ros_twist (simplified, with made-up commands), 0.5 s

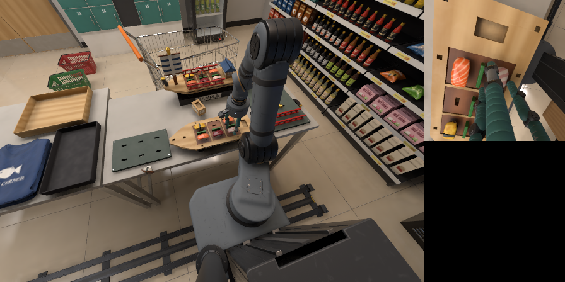R 441 -109 70, 1 0 -100, -54 -84 -1, 49. Base. Camera 6 148 728, 50 -16 -85, -30 -95 0

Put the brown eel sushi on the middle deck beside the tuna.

twist: {linear: {x: -0.013, y: 0.073, z: 0.076}, angular: {x: -0.03, y: -0.13, z: -0.05}}
gripper: {position: 0.089}
cmd_vel: {linear: {x: 0.000, y: 0.000}, angular: {z: 0.000}}
